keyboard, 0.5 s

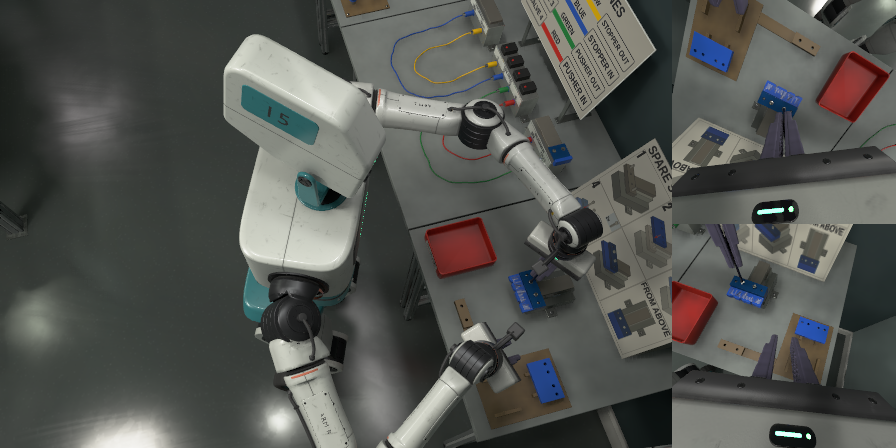R 340 1293 259, 49 84 24, 44 -1 -90, 24. L 424 1281 434, -1 100 0, -76 -1 65, 4. Base. Camera 1432, -2 92 40, 100 3 0

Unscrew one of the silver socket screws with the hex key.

L> a1 q59 x4
